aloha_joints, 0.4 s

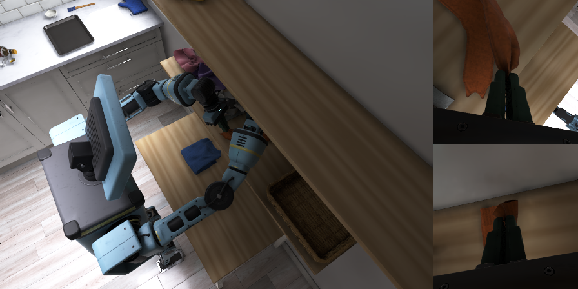R joints 108 9 -70 43 62 -82 32, 703 -136 1269, 58 1 -82, 1 -100 0, 2. L joints 102 10 -60 75 85 -93 2, 519 -27 1267, 22 -41 -89, -89 -46 -1, 4. Torso joints 517. Base. Camera 158 -553 2236, 26 43 -87, 85 -53 -1
[1.777, 0.181, -1.054, 1.316, 1.478, -1.623, 0.036, 0.04, 1.882, 0.153, -1.224, 0.755, 1.088, -1.435, 0.552, 0.02, 0.517, 0.000, 0.000, 0.000]

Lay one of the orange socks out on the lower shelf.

[1.775, 0.165, -1.081, 1.337, 1.478, -1.598, 0.073, 0.02, 1.854, 0.221, -1.217, 0.863, 1.082, -1.454, 0.583, 0.00, 0.517, 0.000, 0.000, 0.000]
